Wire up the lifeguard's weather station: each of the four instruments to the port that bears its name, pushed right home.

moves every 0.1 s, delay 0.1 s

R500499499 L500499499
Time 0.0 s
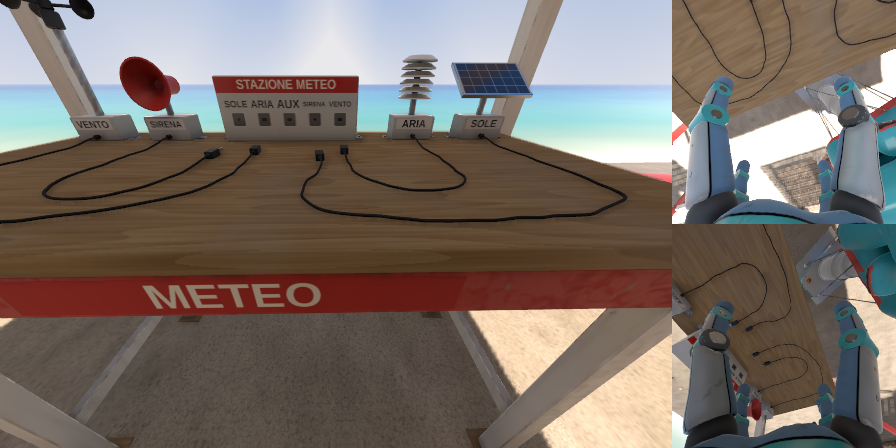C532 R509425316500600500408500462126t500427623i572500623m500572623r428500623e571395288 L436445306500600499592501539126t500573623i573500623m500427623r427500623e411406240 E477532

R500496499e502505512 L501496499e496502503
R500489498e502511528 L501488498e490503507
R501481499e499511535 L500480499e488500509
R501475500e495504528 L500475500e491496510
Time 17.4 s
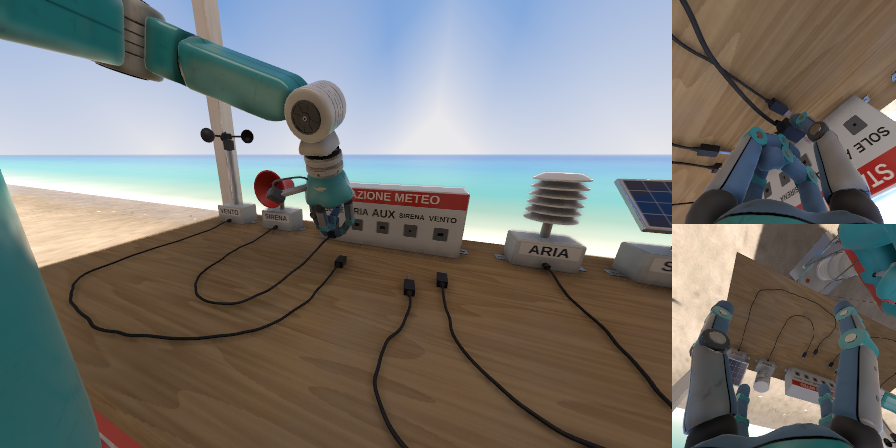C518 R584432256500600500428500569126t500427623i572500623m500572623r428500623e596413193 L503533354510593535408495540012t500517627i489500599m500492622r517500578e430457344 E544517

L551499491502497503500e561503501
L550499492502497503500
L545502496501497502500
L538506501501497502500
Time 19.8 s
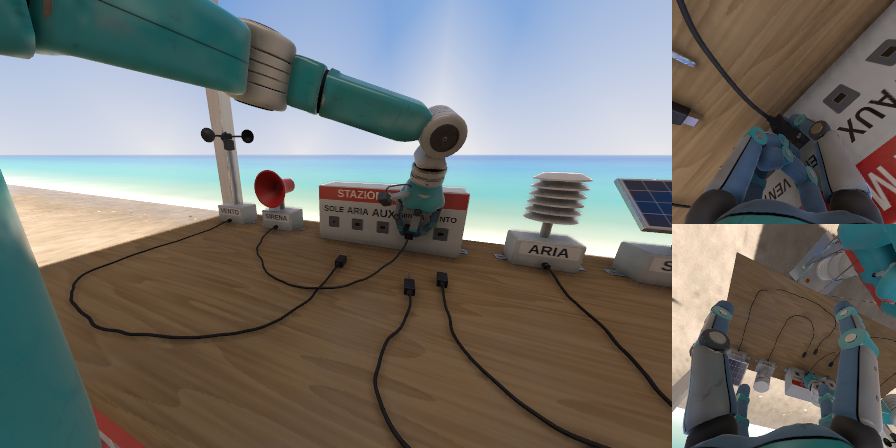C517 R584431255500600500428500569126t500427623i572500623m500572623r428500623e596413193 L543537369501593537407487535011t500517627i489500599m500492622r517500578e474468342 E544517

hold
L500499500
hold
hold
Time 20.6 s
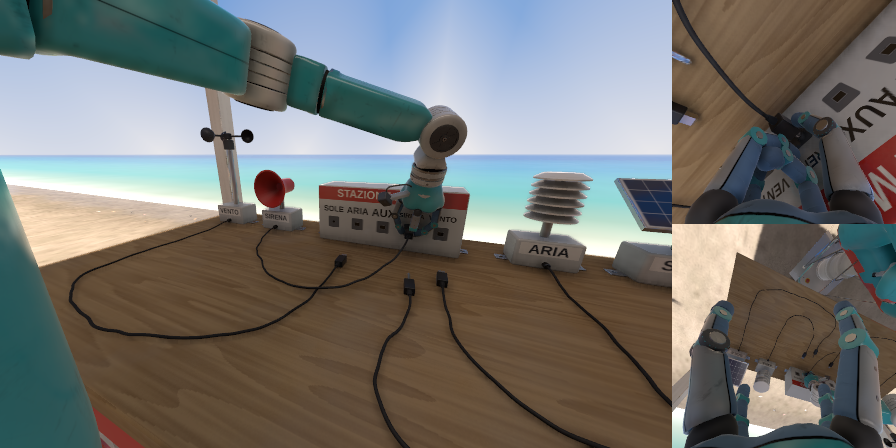C518 R584431255500600500428500569126t500427623i572500623m500572623r428500623e596413193 L543537369502593538407487535017t500520626i489500599m500490621r517500578e473468342 E544517

L499498499t500515498m500498501
Lt500515498m500501502
Lt500508498m500502501
Lt500503499
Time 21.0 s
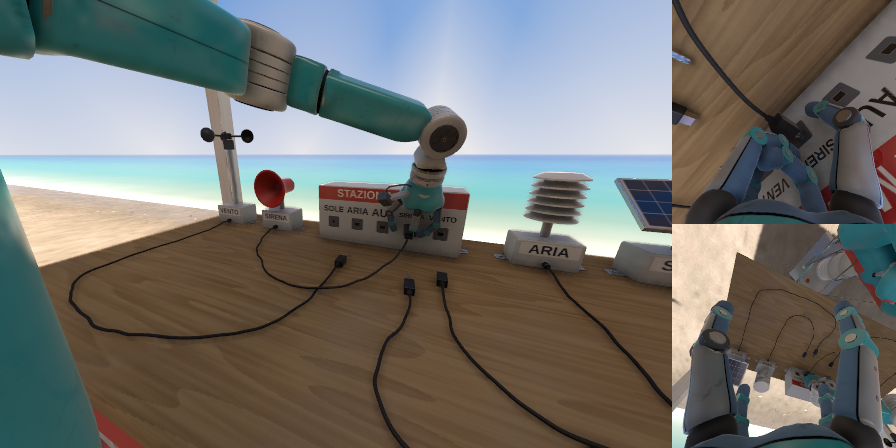C518 R584431256500600500428500569126t500427623i572500623m500572623r428500623e596413193 L543538369502593538407487535044t500541624i489500599m500483623r517500578e473468342 E544517

Lm500501500
Lt500501500
hold
hold
L497499496496500499500
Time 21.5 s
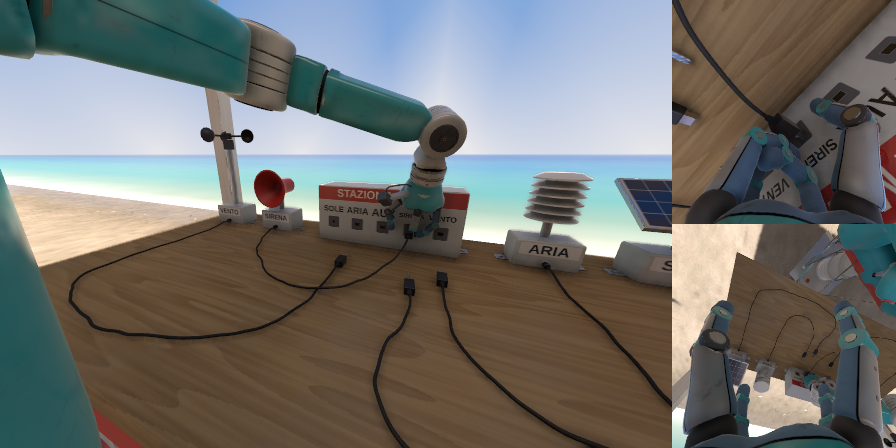C518 R584431256500600500428500569126t500427623i572500623m500572623r428500623e596413193 L543537369502593538407487535046t500545623i489500599m500485623r517500578e473468342 E544517

L495500492492501498500t500500501
L492501489488501497500
L490502487486501497500
L488505491490501498500e485500504
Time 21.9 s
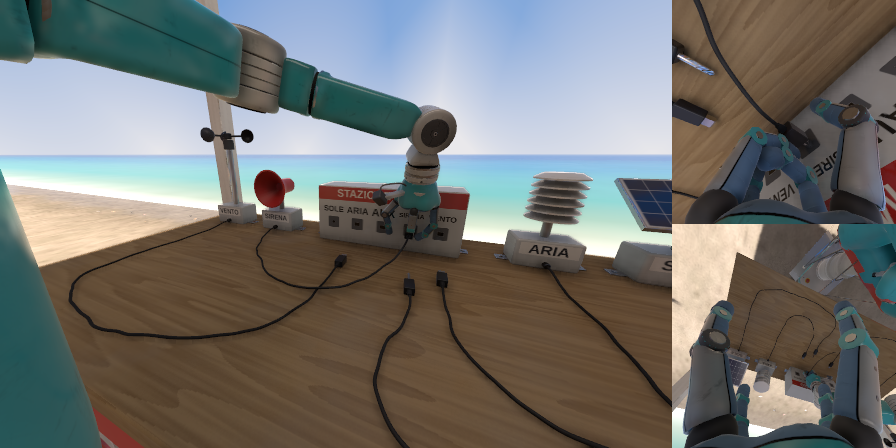C518 R584431256500600500428500569126t500427623i572500623m500572623r428500623e596413193 L541538365505597525407495537046t500545623i489500599m500485623r517500578e470469343 E544517

L489507496495501499500e489501503
L493504503
L496501507
L500496509
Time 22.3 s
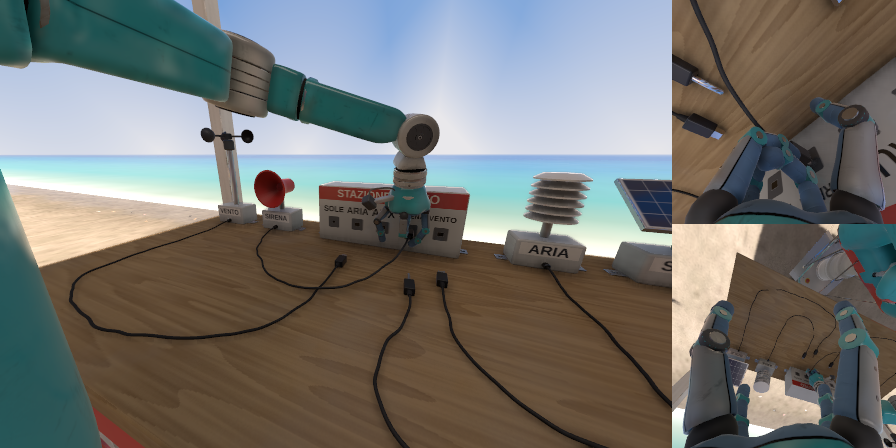C518 R585431255500600500428500569126t500427623i572500623m500572623r428500623e596413193 L538541365507598518408499538046t500545624i489500599m500485623r517500578e465470345 E544517

L501497508
L502496509m500501500
L502496511
L502497509m500503499
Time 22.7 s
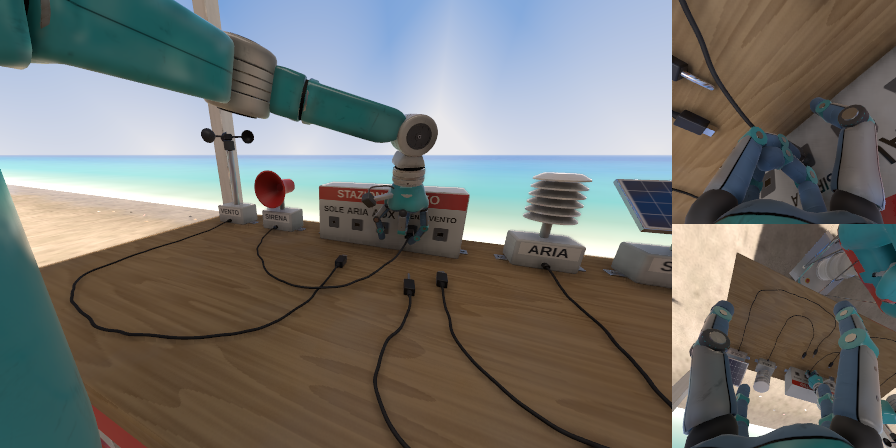C517 R584431255500600500428500569126t500427623i572500623m500572623r428500623e596413194 L538541367507598517408499539047t500545624i489500599m500484624r517500578e466470345 E544517

Lm500504499
Lm500505498
Lm500506497
hold
L500497505m500506497
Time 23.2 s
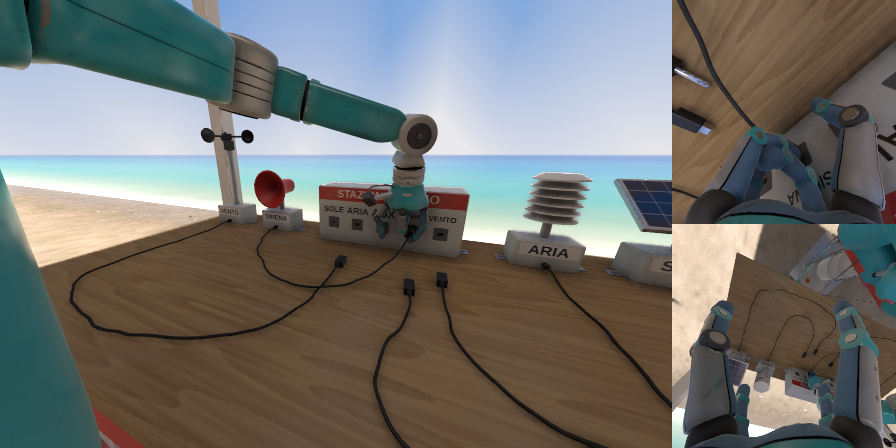C517 R584431255500600500428500569126t500427623i572500623m500572623r428500623e596413193 L538541368507598517408499539046t500545624i489500599m500485623r517500578e466470345 E544517

L501497507m500506497
L501497508
L501497508501499499500m500505497
Lm500504498
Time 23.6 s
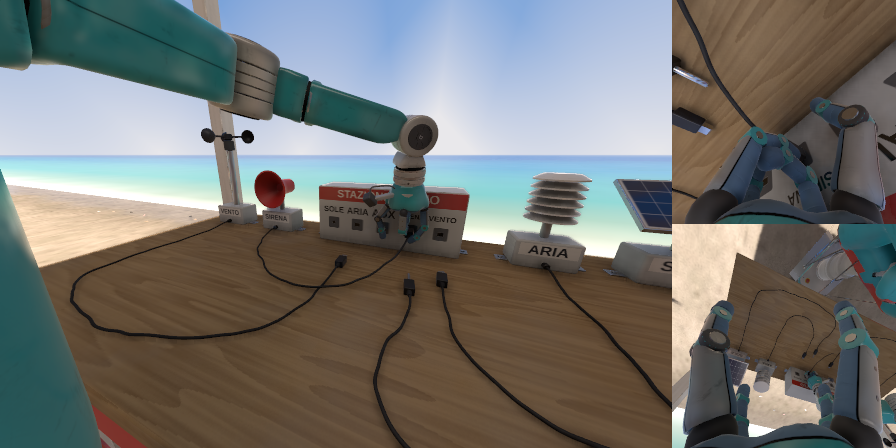C517 R584431255500600500428500569126t500427623i572500623m500572623r428500623e596413194 L539541369506598517408499540045t500545624i489500599m500486623r517500578e467471345 E544517

L500496508
Lm500502500
L500497505
L499498499m500502500
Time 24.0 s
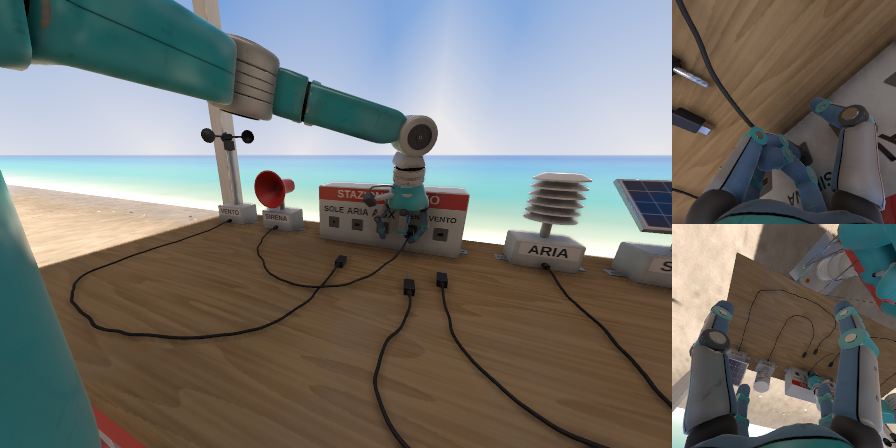C517 R584431255500600500428500569126t500427623i572500623m500572623r428500623e596413194 L539541369507598516408500540046t500545624i489500599m500485623r517500578e467471345 E544517

L501497493m500502500
L504492487
L504483482m500501500
L500473481501499500500m500499500
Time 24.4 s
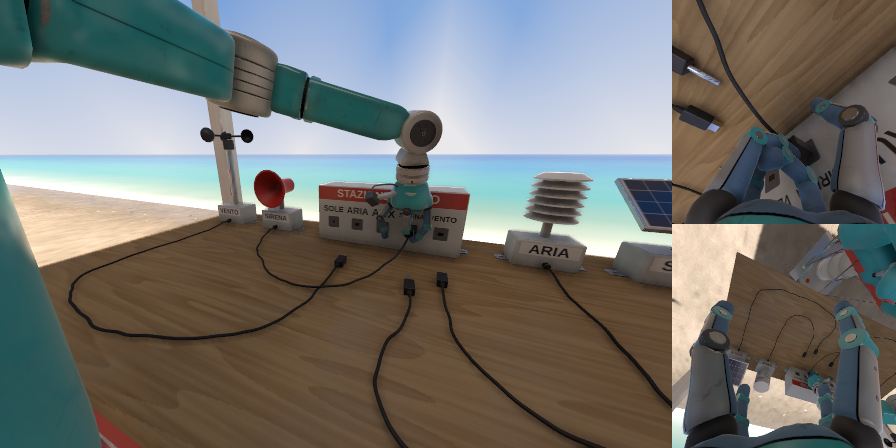C518 R584431256500600500428500569126t500427623i572500623m500572623r428500623e596413193 L540539364507598517408500539044t500545624i489500599m500487623r517500578e466470344 E544517

L495474475503498499500
L492486464505497498500m500498500e490485501
L491497454507495498500e495489500
L491501450507495497500e503491498
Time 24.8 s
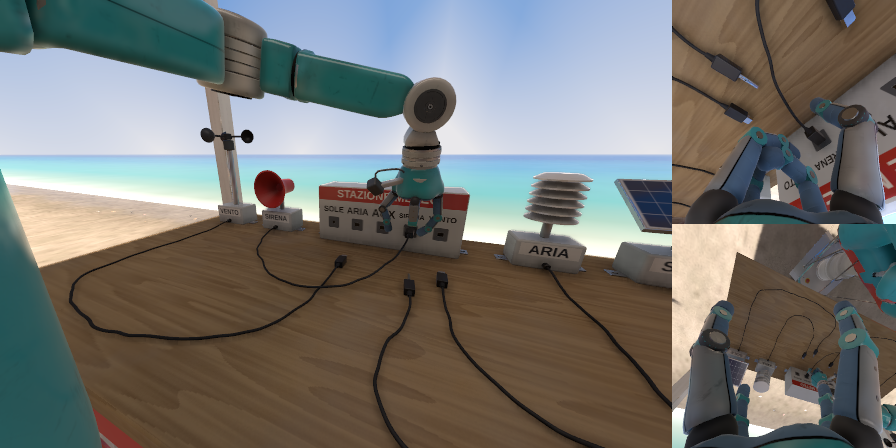C518 R584432256500600500428500569126t500427623i572500623m500572623r428500623e596413193 L538532352508597523406500535046t500545624i489500599m500486623r517500578e463464345 E544517

L492503452507495497500e506496498
L493502459506495497500e511500497
L494502468504496498500e511500497
L496501479503498499500
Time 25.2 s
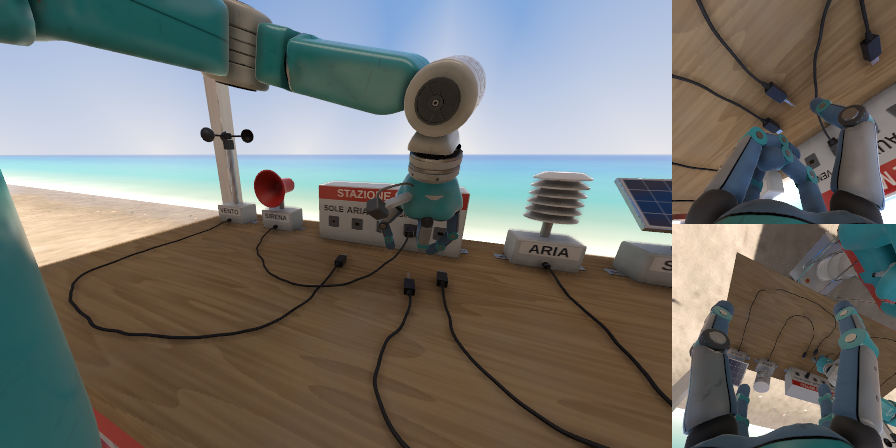C518 R585431255500600500428500569126t500427623i572500623m500572623r428500623e596413193 L535532334510594532404500529046t500545624i489500599m500485623r517500578e466461344 E544517

L498500489
L499498496
hold
hold
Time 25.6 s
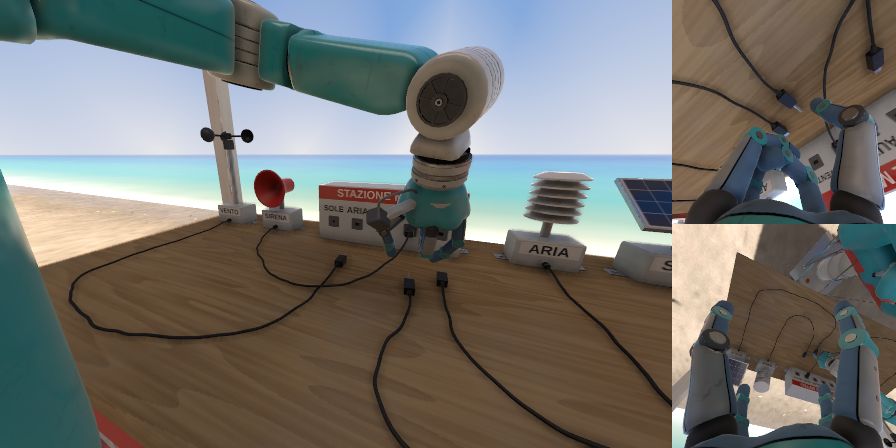C518 R584431256500600500428500569126t500427623i572500623m500572623r428500623e596413193 L534533328510593535404500527046t500545624i489500599m500485623r517500578e468461343 E544517

hold
L500505500
L501512502
L501521504
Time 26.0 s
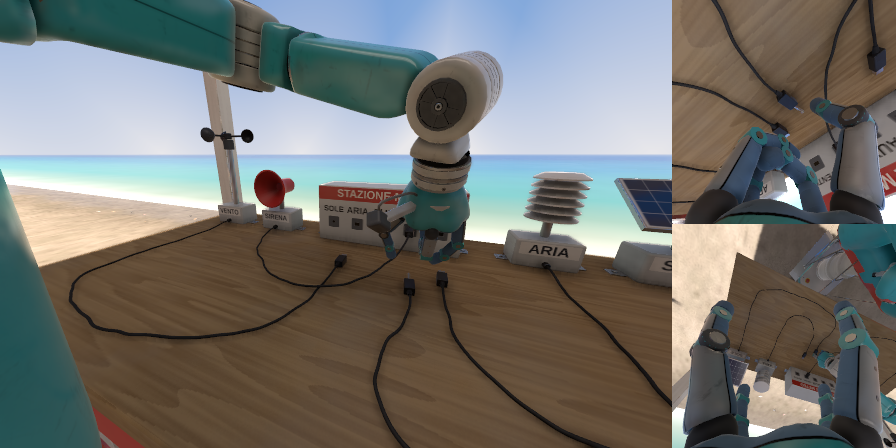C518 R584431255500600500428500569126t500427623i572500623m500572623r428500623e596413193 L534535329510593535404500527046t500545624i489500599m500485623r517500578e469461343 E544517

L501528505501499500500
L501526504
L501520502500500500500
L500515501
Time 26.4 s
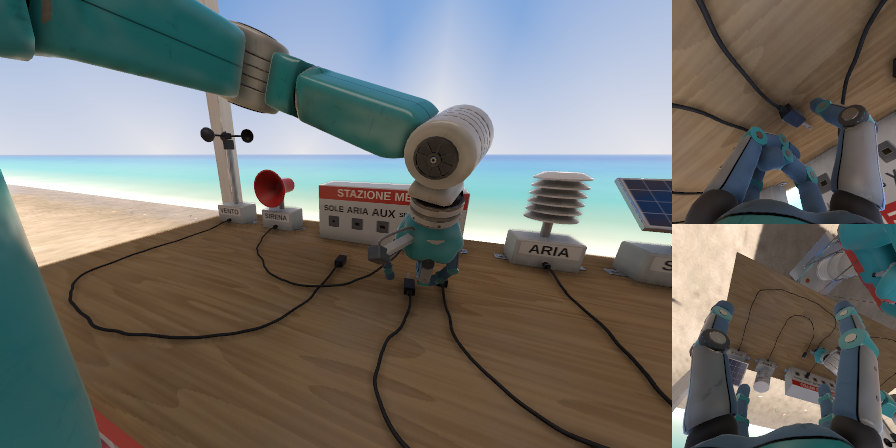C518 R584431256500600500428500569126t500427623i572500623m500572623r428500623e596413193 L535546331510593536404500527046t500545624i489500599m500485623r517500578e470468343 E544517

L500510500
L500504499
hold
hold
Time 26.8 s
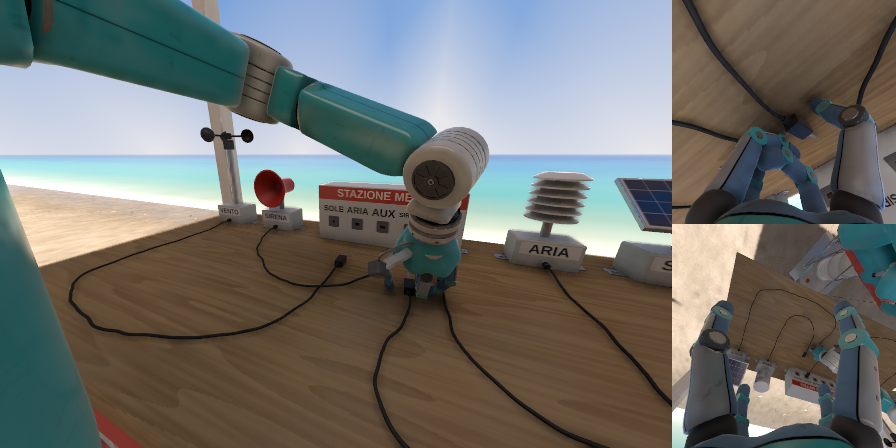C518 R584431256500600500428500569126t500427623i572500623m500572623r428500623e596413193 L535550331510593536404500527046t500545624i489500599m500485623r517500578e471472343 E544517

Lt500495500m500508500
Lt500479501m500512497
Lt500486503m500513495
Lt500485502
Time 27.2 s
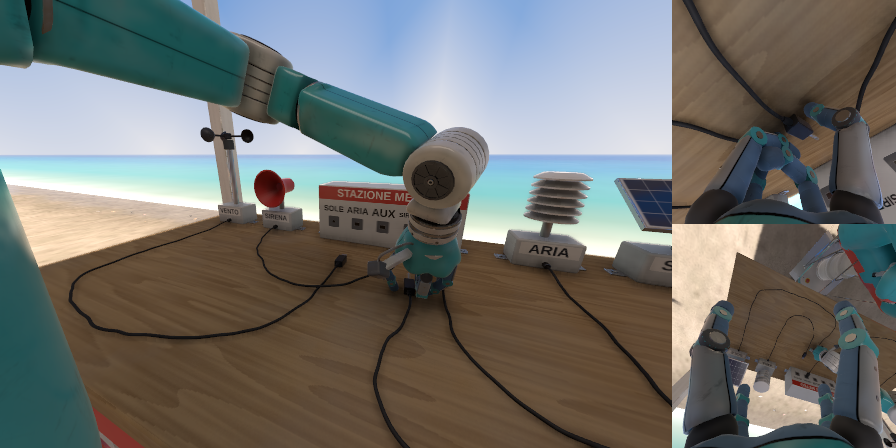C518 R584431256500600500428500569126t500427623i572500623m500572623r428500623e596413193 L535550331510593535404500527034t500538624i489500599m500490623r517500578e471472343 E544517

Lt500483500
Lt500483499
Lt500481497m500503499
Lt500479494m500507497
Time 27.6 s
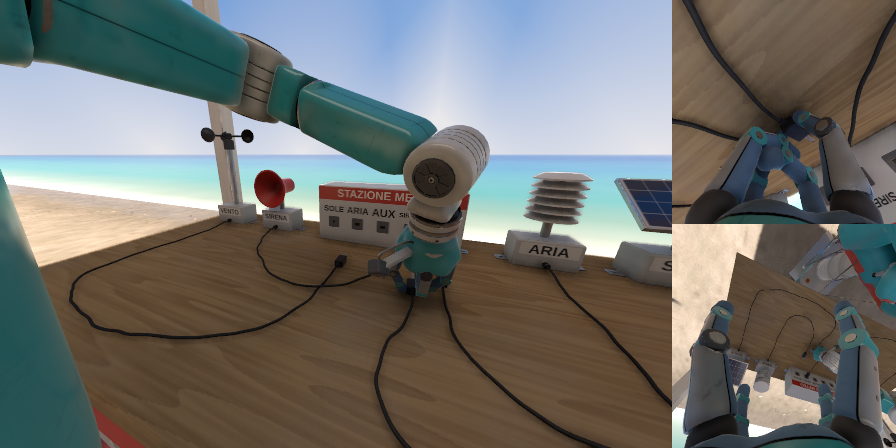C517 R584431255500600500428500569126t500427623i572500623m500572623r428500623e596413193 L535549331509593536404499527013t500522628i489500599m500495620r517500578e471471343 E544517

Lm500511494
Lm500515491
Lm500516489
hold
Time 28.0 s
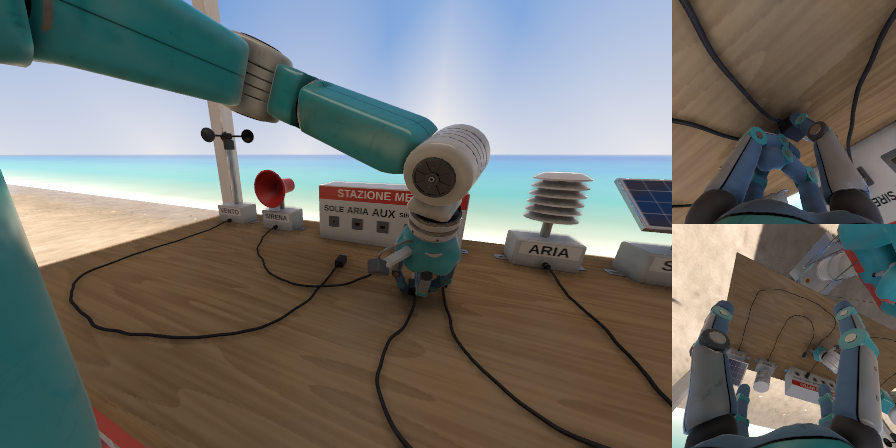C517 R584431255500600500428500569126t500427623i572500623m500572623r428500623e596413193 L535549331509593536404499527012t500519629i489500599m500493622r517500578e471471343 E544517

L500501500m500516489
L500494500m500516489
L499485500
L497470502
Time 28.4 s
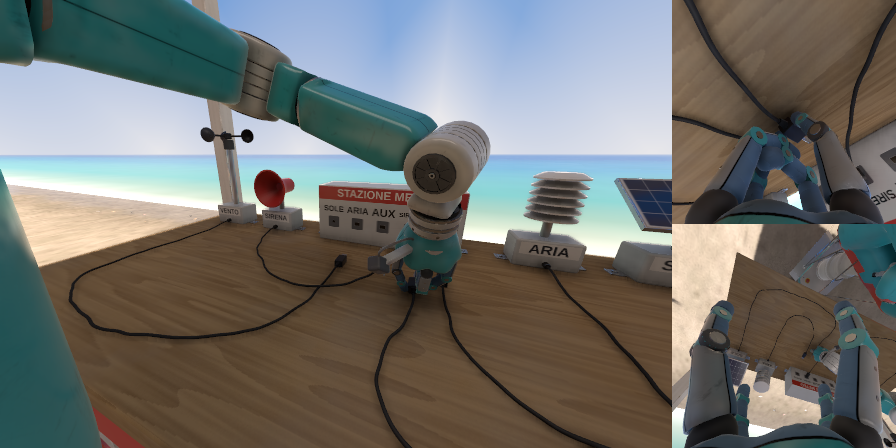C518 R585431256500600500428500569126t500427623i572500623m500572623r428500623e596413193 L535548331509593536404499527010t500520629i489500599m500495620r517500578e471471343 E544517

L492461505e487475502
L480465515501501502500e476475504
L468476524502501504500e467481505
L460489530501501505500e460488505
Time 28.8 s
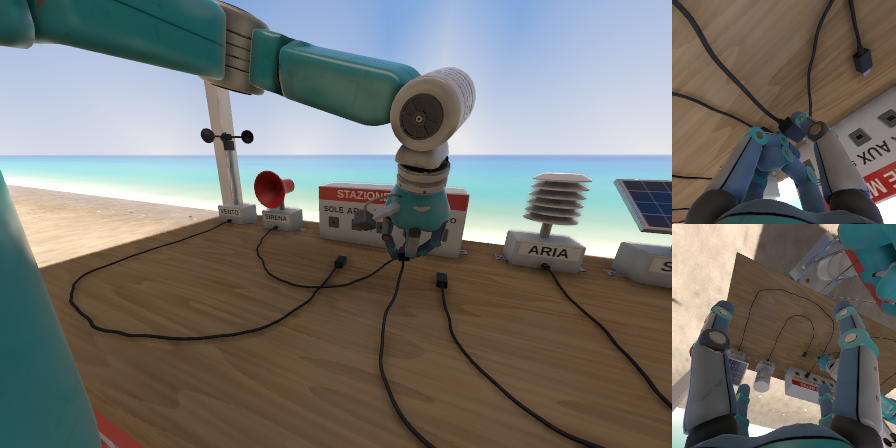C517 R585431255500600500428500569126t500427623i572500623m500572623r428500623e596413193 L529534336508593536404498528010t500520629i489500599m500496620r517500578e464462344 E544517

L458496532501501505500
L457498532502502505500
L456499532502502505500
L457499533501501505500
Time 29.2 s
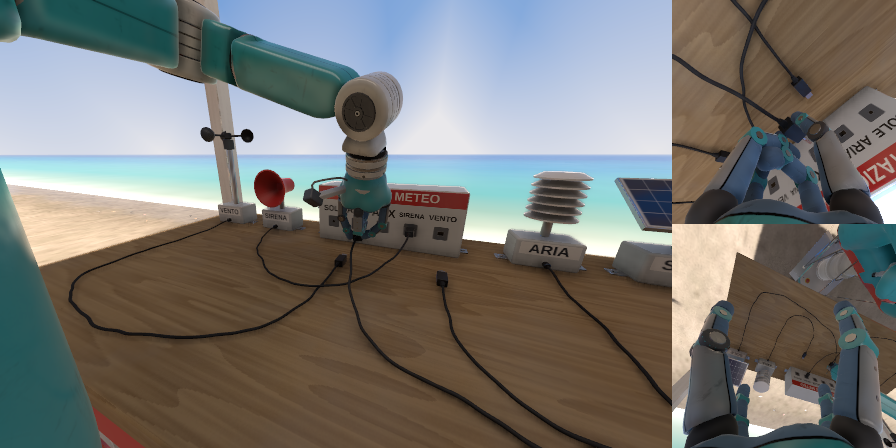C518 R584431255500600500428500569126t500427623i572500623m500572623r428500623e596413193 L511532350502592538405490530010t500520629i489500599m500496620r517500578e446458346 E544517

L458500533501501505500
L464503533502501504500
L473506533502501503500e481499496
L489510531501500502500
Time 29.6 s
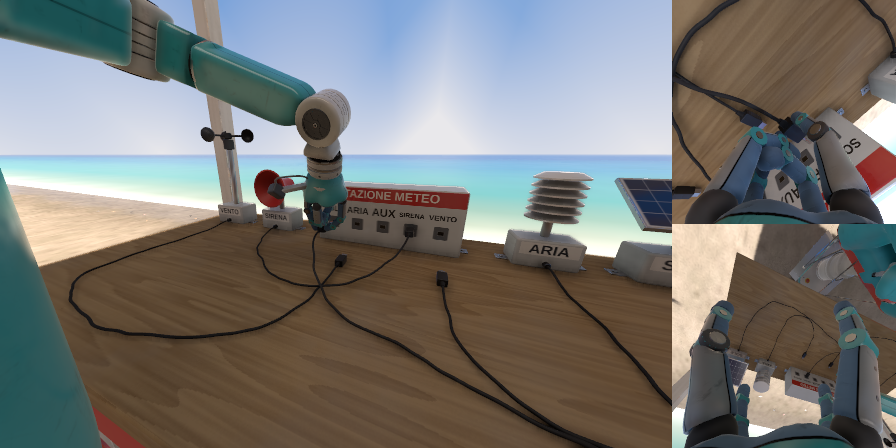C518 R584431255500600500428500569126t500427623i572500623m500572623r428500623e596413193 L494533365497592540406484531010t500520629i489500599m500496620r517500578e429457344 E544517

L503512527
L508508520500500501500
L506502514
L503499506
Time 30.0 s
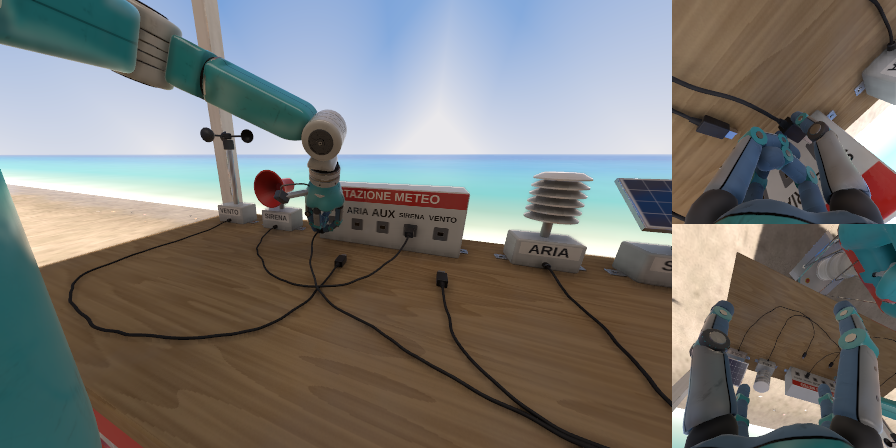C518 R585431256500600500428500569126t500427623i572500623m500572623r428500623e596413193 L494538375495591540407482531010t500520629i489500599m500496620r517500578e431459344 E544517

hold
hold
hold
L501498503501499502500
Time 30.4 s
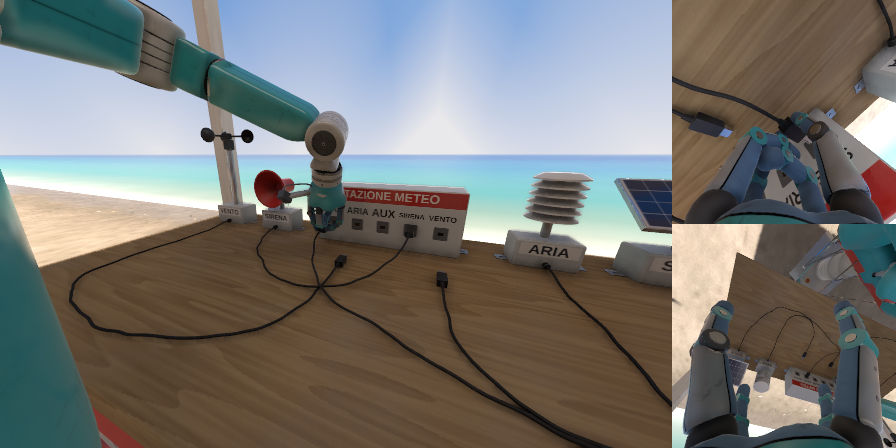C518 R584431255500600500428500569126t500427623i572500623m500572623r428500623e596413193 L495538376495591541407482531010t500520629i489500599m500496620r517500578e432459345 E544517

L503498507502498503500
L505499508502498502500
L504499508
L503498510
